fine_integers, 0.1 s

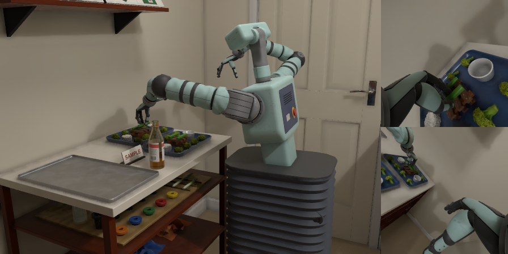R 354 -341 277, 0 0 -100, 100 0 0, 81, tips 13 -10 103, 18 89 104, 3 90 105. L 658 3 75, 0 -1 -100, -100 9 0, 9, tips 12 -26 105, 20 -48 106, 5 -48 105. Base. Camera -373 1492 508, 45 -86 -25, -89 -46 -2
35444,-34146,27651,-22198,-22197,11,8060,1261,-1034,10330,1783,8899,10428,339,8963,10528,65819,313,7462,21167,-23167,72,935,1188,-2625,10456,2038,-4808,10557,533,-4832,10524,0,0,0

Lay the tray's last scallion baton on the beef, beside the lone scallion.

35440,-34165,27647,-22204,-22204,21,8060,1258,-1031,10331,1785,8896,10429,337,8960,10529,65788,319,6092,21179,-23171,48,0,1209,-3050,10344,1964,-4608,10534,517,-4596,10423,0,-1,-2
